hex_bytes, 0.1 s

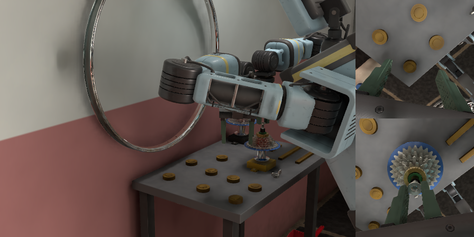R 292 446 1609, 0 100 -1, 93 1 37, 21. L 176 448 1396, -1 100 0, 99 1 -13, 70. Base. Camera 620, 0 26 97, 100 1 0

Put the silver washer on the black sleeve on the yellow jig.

80180280D800800800EAD8008008008008008005D4800800800
